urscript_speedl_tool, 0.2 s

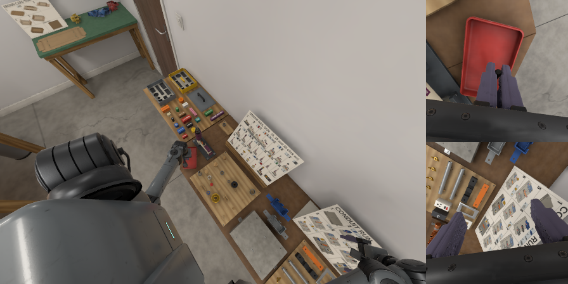R 514 664 -170, 0 100 0, 20 0 98, 94. L -189 969 303, 0 100 0, -100 0 -8, 9. Base. Camera 1053, 0 91 40, 100 0 0

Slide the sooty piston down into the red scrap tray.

speedl(in_tool([0.000, 0.000, 0.000, 0.00, 0.00, 0.00]), a=5) # right
rq_move(0) # right
speedl(in_tool([0.071, -0.001, 0.097, 0.00, -0.02, 0.00]), a=5) # left
rq_move(231) # left
set_base([0.000, 0.000, 0.00])
